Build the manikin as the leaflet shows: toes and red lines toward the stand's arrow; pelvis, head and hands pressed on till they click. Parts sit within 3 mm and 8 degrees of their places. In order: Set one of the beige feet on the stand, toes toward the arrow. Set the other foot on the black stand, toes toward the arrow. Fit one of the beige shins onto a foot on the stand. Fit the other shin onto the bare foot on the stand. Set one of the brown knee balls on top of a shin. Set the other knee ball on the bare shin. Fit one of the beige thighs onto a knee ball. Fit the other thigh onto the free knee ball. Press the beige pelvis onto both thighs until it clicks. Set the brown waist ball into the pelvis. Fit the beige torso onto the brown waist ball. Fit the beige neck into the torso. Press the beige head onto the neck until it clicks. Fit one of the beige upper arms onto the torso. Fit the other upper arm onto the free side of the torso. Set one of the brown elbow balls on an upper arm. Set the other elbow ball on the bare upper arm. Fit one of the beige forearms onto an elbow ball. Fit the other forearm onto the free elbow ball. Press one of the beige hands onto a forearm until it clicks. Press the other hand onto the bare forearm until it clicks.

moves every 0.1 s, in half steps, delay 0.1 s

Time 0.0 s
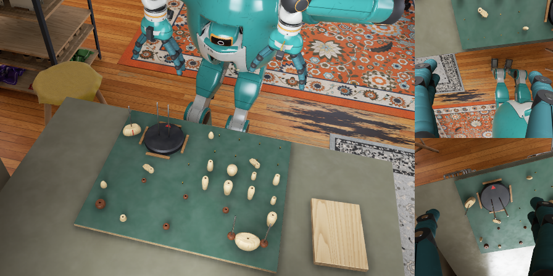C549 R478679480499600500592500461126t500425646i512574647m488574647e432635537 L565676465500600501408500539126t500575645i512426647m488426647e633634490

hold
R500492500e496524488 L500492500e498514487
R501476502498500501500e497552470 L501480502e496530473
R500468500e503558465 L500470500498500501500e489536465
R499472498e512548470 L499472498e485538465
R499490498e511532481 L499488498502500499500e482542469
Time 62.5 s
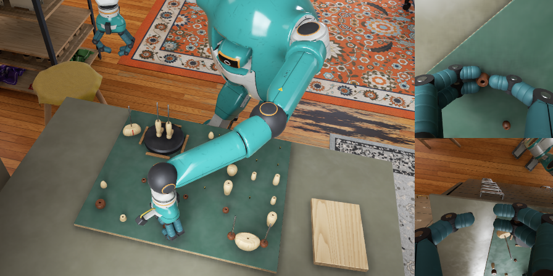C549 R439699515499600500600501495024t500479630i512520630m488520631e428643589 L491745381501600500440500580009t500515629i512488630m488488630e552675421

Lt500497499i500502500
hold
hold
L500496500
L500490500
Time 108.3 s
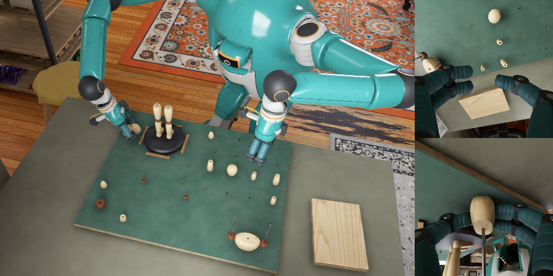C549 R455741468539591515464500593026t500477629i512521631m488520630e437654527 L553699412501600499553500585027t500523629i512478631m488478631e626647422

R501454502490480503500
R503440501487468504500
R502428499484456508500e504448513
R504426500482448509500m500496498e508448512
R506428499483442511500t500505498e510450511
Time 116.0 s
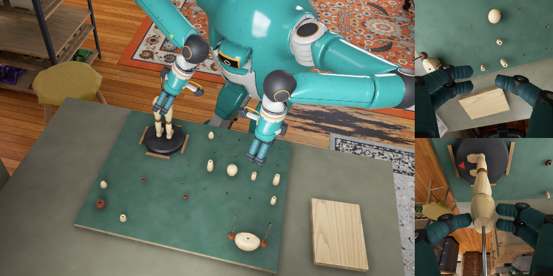C549 R481702460458591508479499402032t500475628i512524631m488524631e462627513 L553699412501600499553500585027t500523629i512478631m488478631e626647422

R500456500t500499501
R501440502
R501434502
R500430500t500499501e511466517
R500418500e516460519
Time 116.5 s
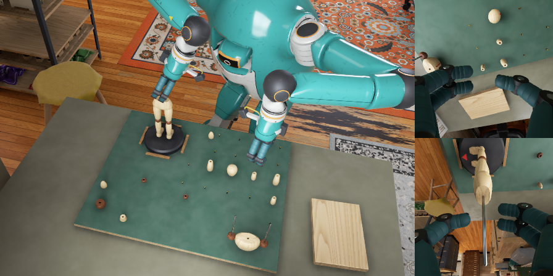C549 R481685460459591508479499402035t500474629i512526631m488525631e463620516 L553699412501600499553500585027t500523629i512478631m488478631e626647422

R498406505
R482418527498500492500
R462440550496500484500
R446472571497500479500
R441498583497500479500e417506599
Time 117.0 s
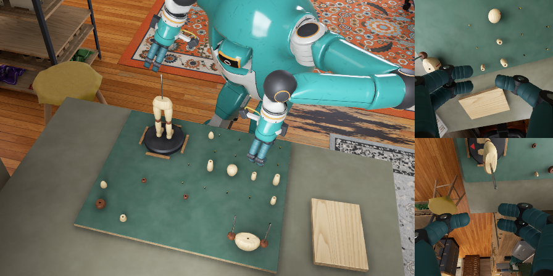C549 R474667471468595506479499402036t500473629i512526631m488525631e454613531 L553699412501600499553500585027t500523629i512478631m488478631e626647422

R438514587496500478500e421516606
R438522587497500477500e427528610
R439530584497500477500e436538610
R442534578497500479500e448542606
R451540569497500481500e461540597
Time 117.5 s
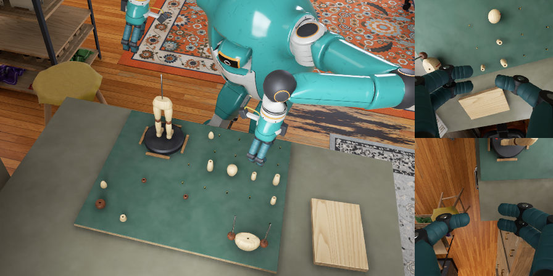C549 R458674494489599501479498402036t500473629i512526631m488525631e435622562 L553699412501600499553500585027t500523629i512478631m488478631e626647422

R460542555498500483500
R473540536498500487500
R487534518498500492500
R496518504
R500506500
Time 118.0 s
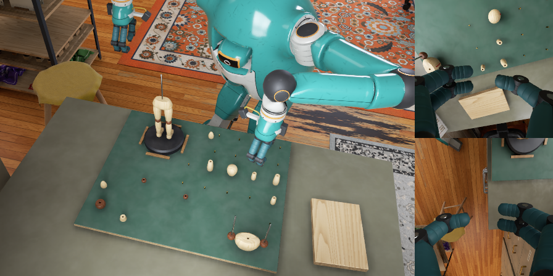C549 R452683503499600499479499402036t500473629i512526631m488525631e431629575 L553699412501600499553500585027t500523629i512478631m488478631e626647422

hold
R500500500
hold
B502496500
B507490500
B511483499
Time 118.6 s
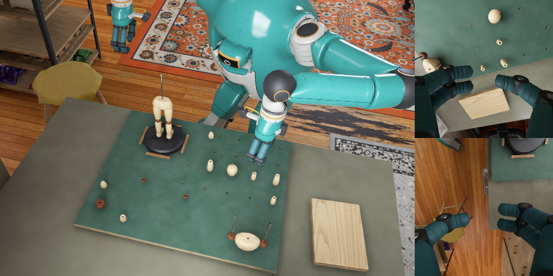C549 R451683503498600499479499402036t500473629i512526631m488525631e430629575 L553699412501600499553500585027t500523629i512478631m488478631e625647422

B515476499
B518471499
B520469499
B521468499
B521468499
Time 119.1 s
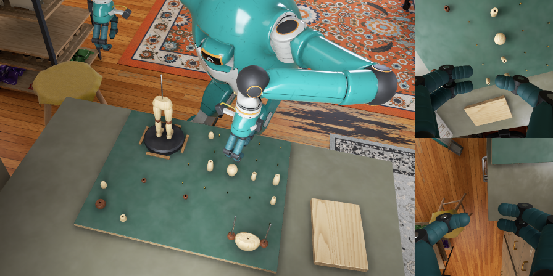C549 R433683507499600499479499402036t500473629i512526631m488525631e411629579 L534699416501600499554500584027t500523629i512478631m488478631e605647425

B520470499
B517474499
B513479500
B509486500
B505493500
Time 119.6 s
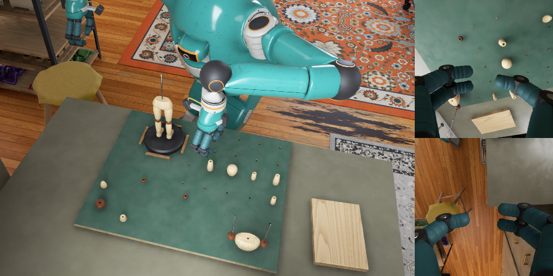C549 R416683510499600499479499402036t500473629i512526631m488525631e395629583 L516699419501600499554500584027t500523629i512478631m488478631e589647428

hold
hold
hold
hold
hold
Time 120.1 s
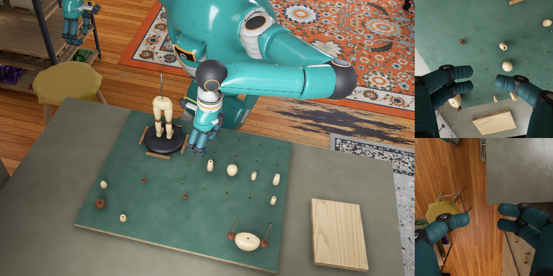C549 R415683510499600499479499402036t500473629i512526631m488525631e395629583 L516699419501600499554500584027t500523629i512478631m488478631e589647428

hold
hold
L485504496500498500500t500502501i500498500m500498500
L466510490
L447518484500496500500m500498500
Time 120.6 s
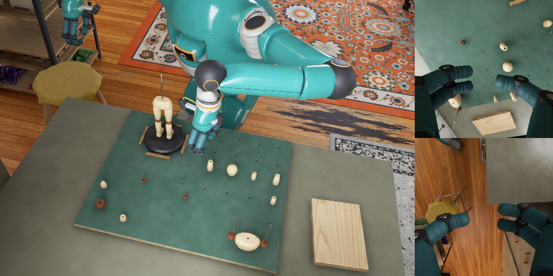C549 R415683510499600499479499402036t500473629i512526631m488525631e395629583 L513700418501600500553500585029t500524629i512477631m488478631e585648426

L431522478
L419526476500496500500
L408530472500494500500
L405532471498494501500
L404532472498494501500
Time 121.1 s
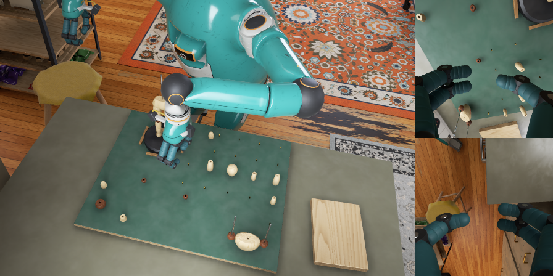C549 R415683510499600499479499402036t500473629i512526631m488525631e394629583 L492707412502600500549499587031t500525630i512476631m488476631e562657418

L405532471499494503500e407522492
L405534471499494503500e406518500
L405536471498494501500
L405538471498494501500
L410542471498494501500
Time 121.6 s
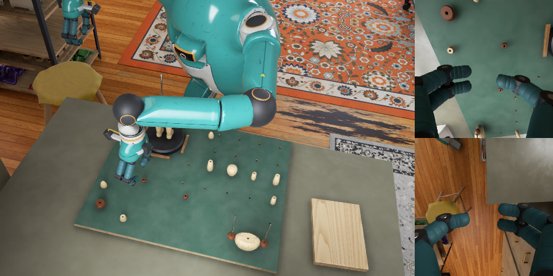C549 R415683510498600499479499402036t500473629i512526631m488525631e394629583 L466717404502600500544499590031t500525630i512476631m488476631e535664419

L412542472499494503500
L425544475499494503500
L438544479498496501500
L458538487498498501500
L477532494498498501500
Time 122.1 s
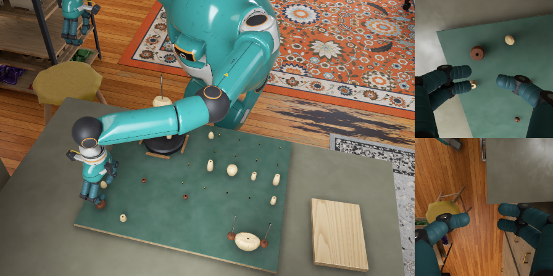C549 R415683510499600499479499402036t500473629i512526631m488525631e394629583 L445729398502600501540499592031t500525630i512476631m488476631e511670429

L493518495
L498506496
hold
hold
L500510500
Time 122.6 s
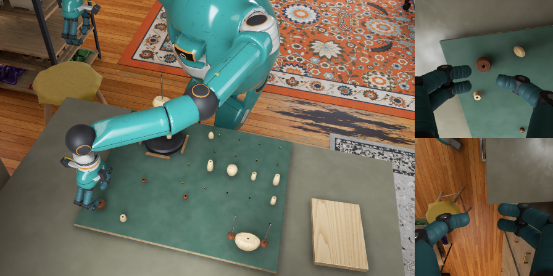C549 R415683510499600499479499402036t500473629i512526631m488525631e394629583 L444732397502600500539499592031t500525630i512476631m488476631e510671430

L500522500499498503500
L498532501
L500536500
L498536501
L498532501
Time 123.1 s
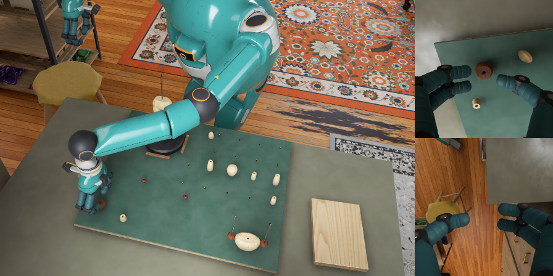C549 R415683510499600499479499402036t500473629i512526631m488525631e394629583 L444740397500600500538500592031t500525630i512476631m488476631e510675430

L500524500
L502518499
hold
hold
hold
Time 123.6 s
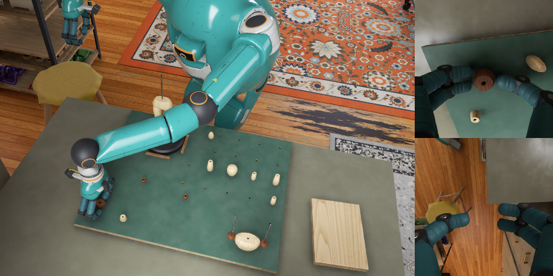C549 R415683510499600499479499402036t500473629i512526631m488525631e394629583 L444745397500600500538500592031t500525630i512476631m488476631e509677431

hold
L500500500t500494500i500504500m500504500
Li500505500m500505500
Li500505500m500505500
Lt500497500i500505500m500505500
Lt500502499i500501499m500501499
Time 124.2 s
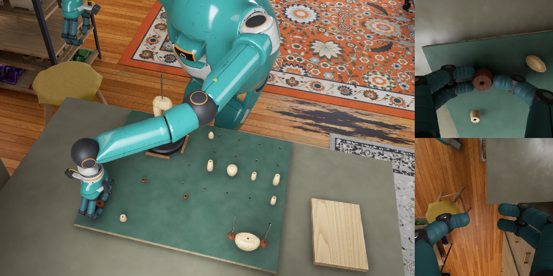C549 R415683510499600499479499402036t500473629i512526631m488525631e394629583 L443745397500600499538500592022t500520630i512481631m488481631e509677431

Lt500500498i500501499m500502499
Lt500497497i500502498m500503498
Lm500502499
Lt500496499i500503499m500503499
hold
hold
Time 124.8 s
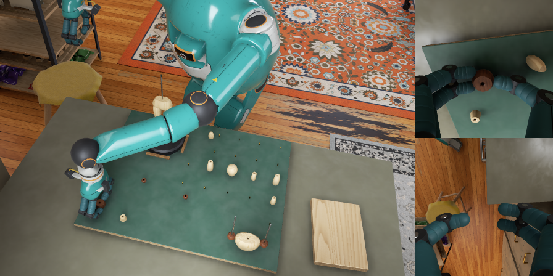C549 R415683510499600499479499402036t500473629i512526631m488525631e394629583 L444745397500600499538500592021t500520629i512482630m488481630e509677431

L498496501t500496499i500503499m500504499
L500488500
L502476504500504500500
L506464508500510500500
L512450521500516500500
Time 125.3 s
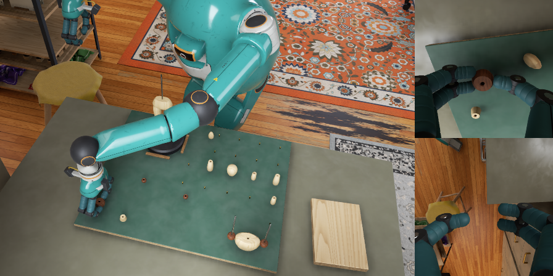C549 R415683510499600499479499402036t500473629i512526631m488525631e394629583 L444741398500600499540500591020t500520629i512482630m488482631e511674429

L521438534500520500500
L529428546500524500500
L536422554500526500500
L538422559500528500500
L539424561502528499500
